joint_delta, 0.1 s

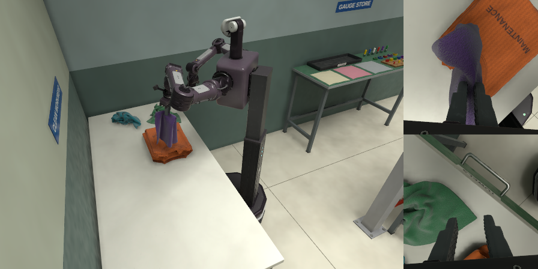R joints 94 38 -111 111 -67 -18 71, 473 -134 968, 26 -1 -96, -96 0 -26, 32. L joints 159 77 -141 139 -84 11 -35, 368 297 1136, 21 -1 -98, -4 -100 0, 8. Torso joints 826. Base. Camera -394 1345 1921, 36 -71 -60, -90 -44 -3

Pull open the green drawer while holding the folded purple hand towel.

R500500500502499499502500 L501504500501498500499497 B524471430
